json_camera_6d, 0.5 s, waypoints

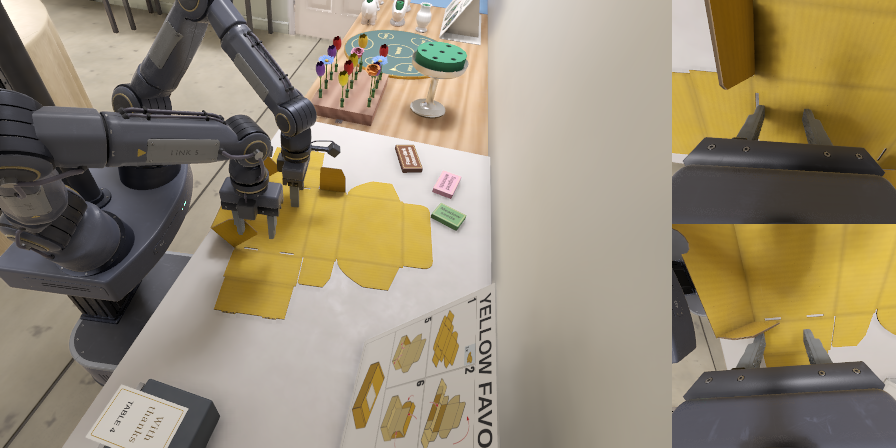R -167 13 808, -6 68 73, 99 13 -4, 55. L -98 -77 983, -6 68 73, -12 72 -68, 55. Base. Camera 686, 6 -68 -73
{"right": {"position": [-0.167, 0.013, 0.808], "rotation": [0.120, -0.719, 0.684, 0.991, 0.131, -0.035], "gripper": 0.055}, "left": {"position": [-0.098, -0.077, 0.983], "rotation": [0.991, 0.128, -0.042, -0.122, 0.722, -0.681], "gripper": 0.055}, "base": [0.000, 0.000, 0.000]}

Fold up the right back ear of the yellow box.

{"right": {"position": [-0.123, 0.063, 0.793], "rotation": [0.603, -0.557, 0.571, 0.795, 0.480, -0.371], "gripper": 0.055}, "left": {"position": [-0.098, -0.072, 0.988], "rotation": [0.991, 0.125, -0.044, -0.121, 0.717, -0.686], "gripper": 0.055}, "base": [0.000, 0.000, 0.000]}
